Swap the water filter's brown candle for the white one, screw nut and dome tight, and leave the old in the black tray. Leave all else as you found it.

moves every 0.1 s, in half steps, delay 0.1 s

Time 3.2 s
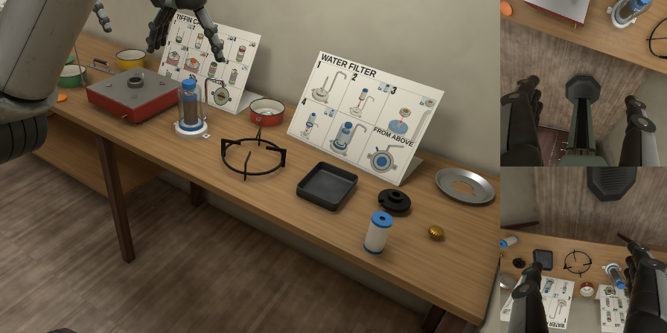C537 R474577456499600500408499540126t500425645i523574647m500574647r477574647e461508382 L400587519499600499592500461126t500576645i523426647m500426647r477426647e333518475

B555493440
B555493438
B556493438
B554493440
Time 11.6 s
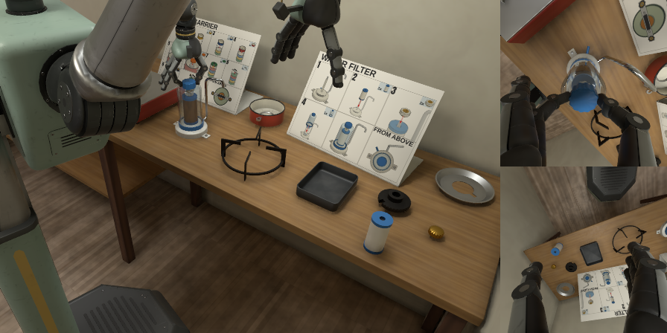C537 R533577439500600501437499577126t500425645i523574647m500574647r477574647e488508378 L457644555500600500591500541035t500527644i523416643m500474646r477417643e387549568

L500498498500380498500i500499499r500503501e502506502
L500498498498380498500i500498499r500505502e504494496
L500498498498382498500
L500498500500382500500i500501500e500508504
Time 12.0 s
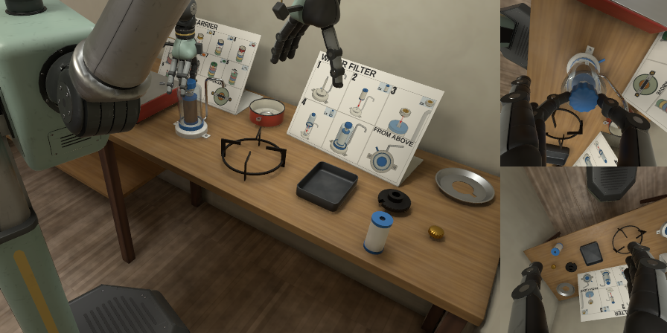C537 R533577439500600501437499577126t500425645i523574647m500574647r477574647e488508378 L456644555500600500514500599035t500527644i523414642m500474646r477421644e387549568

L500498500500382500500i500498499e504494498
L500498500500382498500
L500498500500380498500i500501500e502502500
L498498500498380498500i500499499e504492496
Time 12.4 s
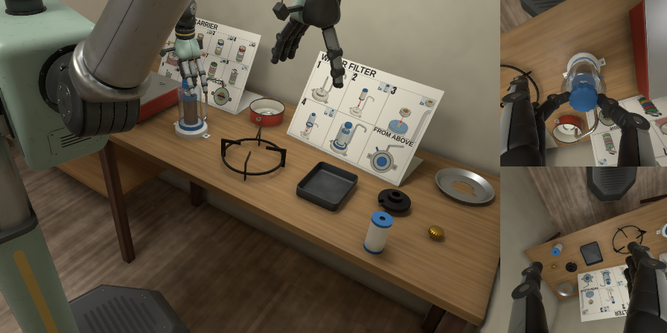C537 R533577439500600501437499577126t500425645i523574647m500574647r477574647e488508378 L457644555500600500441500581035t500527644i523412641m500474646r477422645e387549568

L498498500498380500500
L498498500500380500500e502506502
L498498502500390498500e504494496
L498498502500430498500
